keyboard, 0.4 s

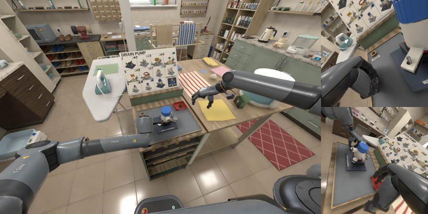R 248 455 470, -1 100 1, -89 -1 45, 70, tips 16 3 124, 27 90 125, 6 90 125, -13 40 67. L -106 591 382, 0 100 0, 46 0 -89, 17, tips 17 -31 123, 25 -63 124, 6 -64 124, -13 -41 59. Base. Head -6 46. Camera 620, 0 71 70, 100 0 0

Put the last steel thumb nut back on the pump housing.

R> x1 L> d27 r38 q10 x15 ring 0 -1 -2
